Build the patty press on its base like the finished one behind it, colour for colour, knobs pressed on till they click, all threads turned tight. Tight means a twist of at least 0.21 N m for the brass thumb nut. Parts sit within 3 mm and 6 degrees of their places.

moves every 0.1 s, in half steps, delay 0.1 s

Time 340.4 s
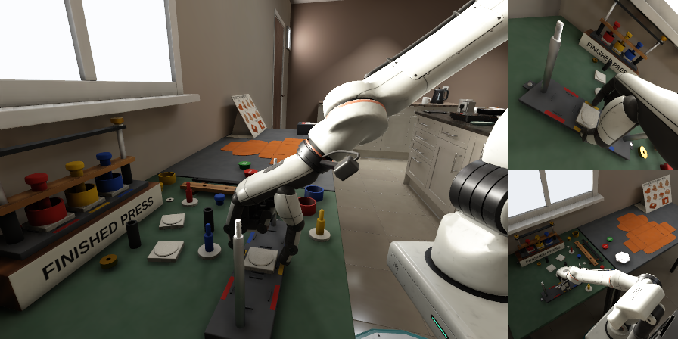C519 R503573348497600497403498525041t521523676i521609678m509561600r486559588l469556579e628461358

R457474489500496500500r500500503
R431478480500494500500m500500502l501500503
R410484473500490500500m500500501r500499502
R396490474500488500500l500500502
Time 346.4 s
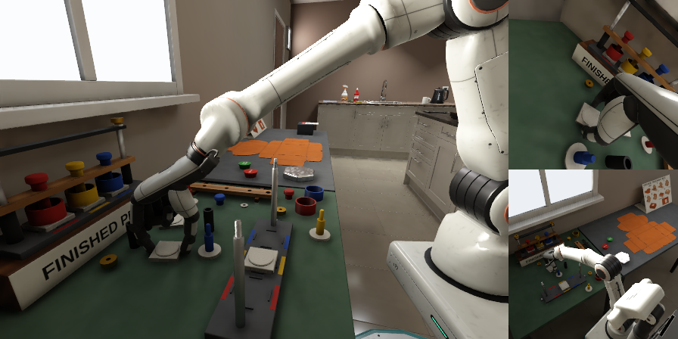C519 R454577359498600497400499504033t521528676i521603678m509562596r486558586l470557577e581468359

hold
R502492500
R502488500
R502482500
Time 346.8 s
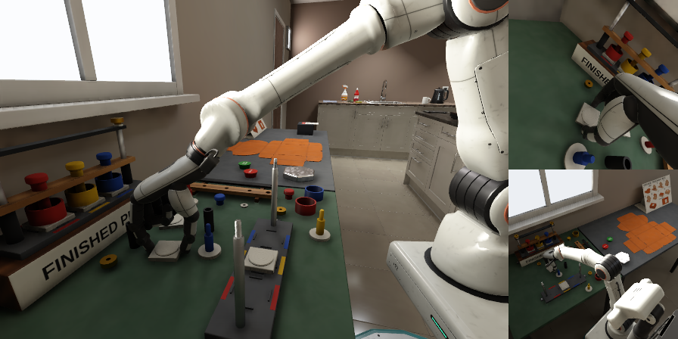C519 R454577359498600497400498504033t521528676i521603678m509563594r485559584l469558576e581468359

R504480496
R507476482
R512476461500502500500
R520474439500506500500
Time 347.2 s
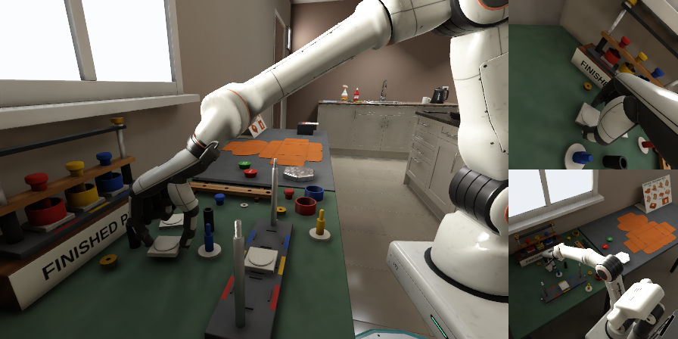C519 R454573357498600497400498504033t521528676i521603678m509563594r485559584l469557576e583467358

R529474420500508500500
R543476413500508500500
R559482422500510500500
R578488439498512500500
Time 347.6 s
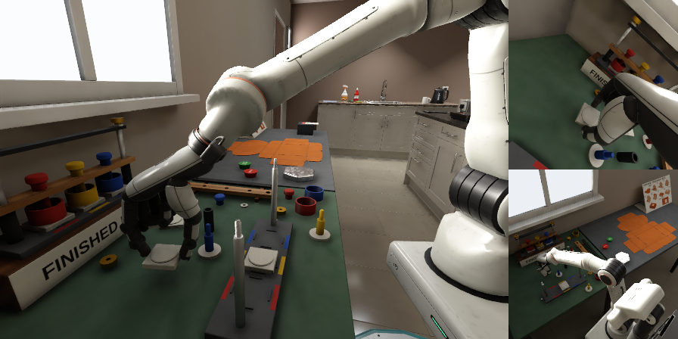C519 R460568341497600497401497510033t521528676i521603678m509563594r485559584l469557576e591464354

R596492460498512500500
R607498477498510498500
R608504489500510498500
R598508496500510498500
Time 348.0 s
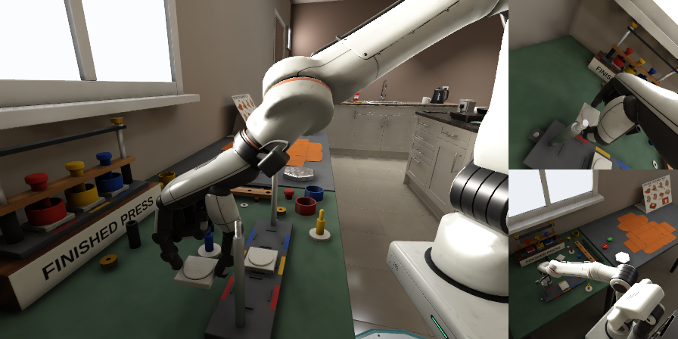C519 R480566331495600497402496518033t521528676i521603678m509563594r485559584l469557576e608461354

R582510497500508496500
R556512499
R528512500500502496500
R510512501
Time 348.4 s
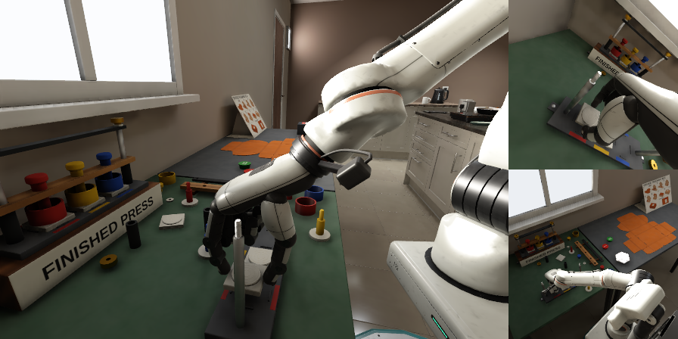C519 R496568329495600497403496524033t521528676i521603678m509563594r485559584l469557576e622460358

R502512502
R500510502
R502506502
R502502502
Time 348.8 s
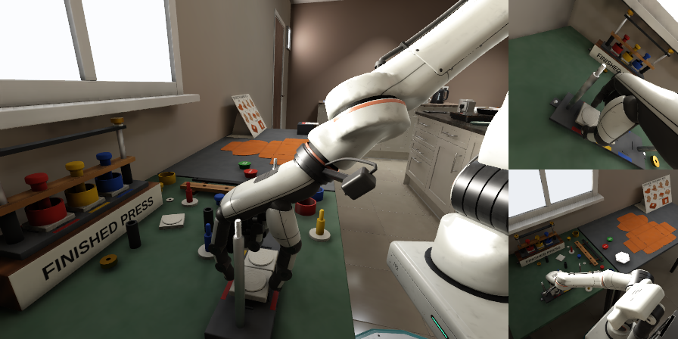C519 R498571329496600497403497524033t521528676i521603678m509563594r485559584l469557576e621460358

hold
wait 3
R500500502
R498500502
hold
